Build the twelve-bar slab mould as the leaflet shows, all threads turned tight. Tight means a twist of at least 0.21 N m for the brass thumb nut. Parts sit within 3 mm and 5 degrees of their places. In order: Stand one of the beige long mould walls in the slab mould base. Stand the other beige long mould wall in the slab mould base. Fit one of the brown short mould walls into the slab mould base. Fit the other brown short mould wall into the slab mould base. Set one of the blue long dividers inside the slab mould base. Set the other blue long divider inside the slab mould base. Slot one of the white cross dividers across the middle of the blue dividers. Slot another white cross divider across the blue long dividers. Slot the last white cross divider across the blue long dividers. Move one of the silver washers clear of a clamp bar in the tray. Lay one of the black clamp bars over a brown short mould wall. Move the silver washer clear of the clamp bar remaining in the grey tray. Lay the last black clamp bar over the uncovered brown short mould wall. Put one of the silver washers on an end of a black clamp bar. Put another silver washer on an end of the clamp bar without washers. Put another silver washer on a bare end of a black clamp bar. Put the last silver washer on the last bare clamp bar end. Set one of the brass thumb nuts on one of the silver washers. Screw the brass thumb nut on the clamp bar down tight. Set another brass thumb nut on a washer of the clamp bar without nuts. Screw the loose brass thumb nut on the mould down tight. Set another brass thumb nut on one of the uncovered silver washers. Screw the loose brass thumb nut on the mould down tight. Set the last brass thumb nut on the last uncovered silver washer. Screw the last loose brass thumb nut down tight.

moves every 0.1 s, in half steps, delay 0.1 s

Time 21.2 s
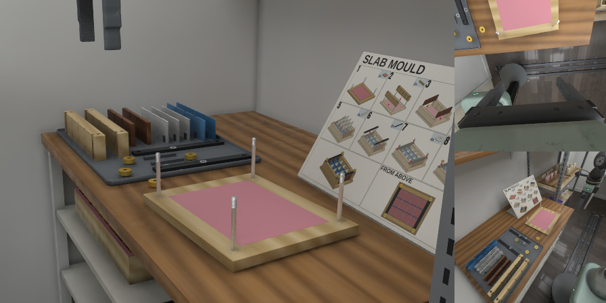C517 R455520452500600500548500412110e366460436

hold
R500494500
R500482500e500482500
R500466500e500464500
R500454500e500456500
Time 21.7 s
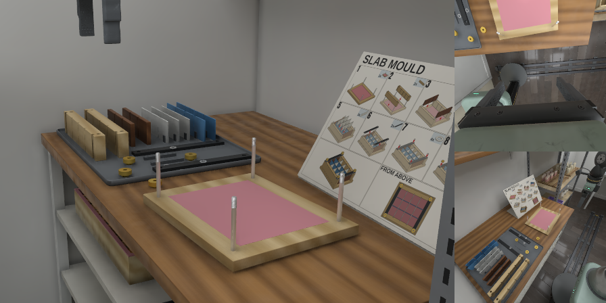C517 R455517452500600500548500412110e366458437

R500450500e499458502
R500454500e499460502
R500462500e500462500
R500470500e501462498
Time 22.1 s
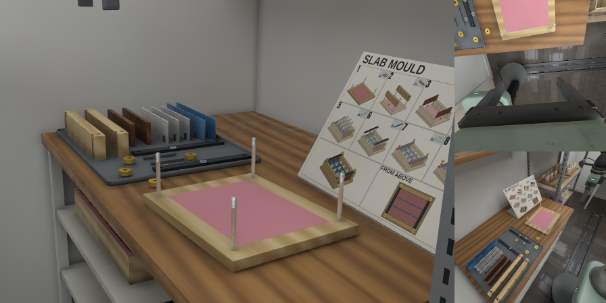C517 R455507452500600500548500412110e366449437

R500484500e501470496
hold
hold
hold
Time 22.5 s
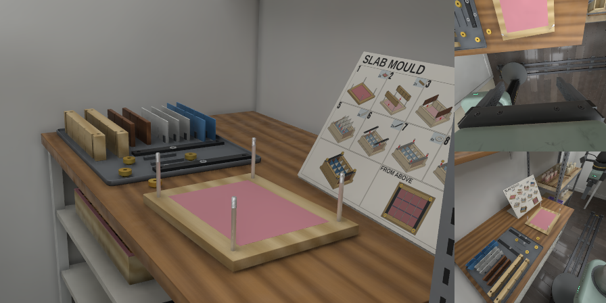C517 R455504452500600500548500412110e366443436

hold
R495506513500496500460
R490516532500490500460
R482528558500482500460
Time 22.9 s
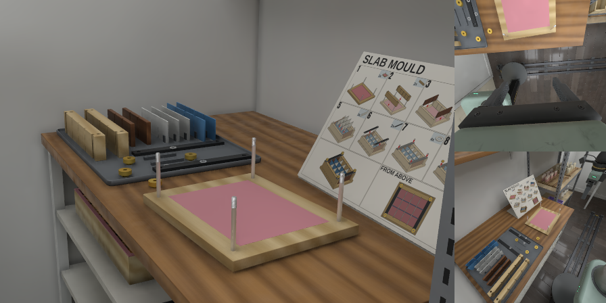C517 R454506456500600500552500414070e366443437

R477538577500474500472
R473544588500470500500
R471546592500470500500
R471546592500470500500e516500508
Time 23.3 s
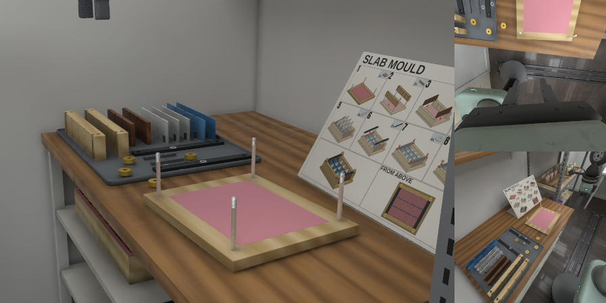C517 R448515474500600500569500427042e366442439

R473546593500470500500e524500509
R474546591502470501500
R471546592502470501500
R471546592500470500500
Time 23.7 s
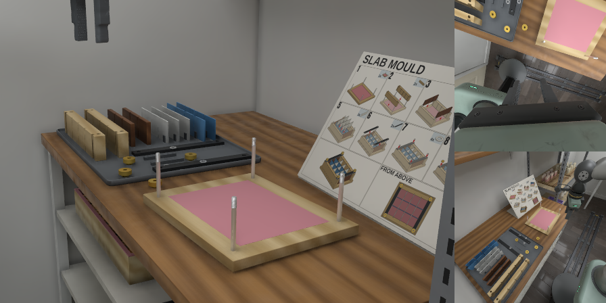C517 R442526495500600500584500445042e372441443

R471546592500470500500
R473546593502470501500e547504533
R473546593502470501500e554508533
R473546593502470501500e558508539
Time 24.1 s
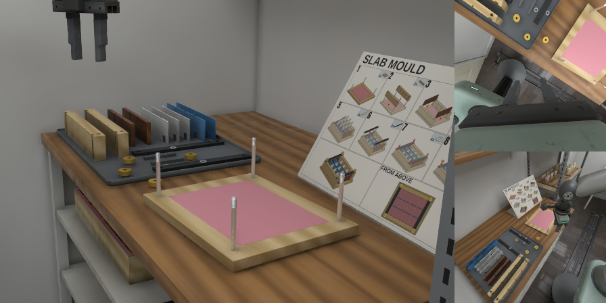C517 R436536515500600500594500466042e382441452

R471546592501470498500e560510544
R471546592501470498500
R471546592500470500500
R473546593500470500500
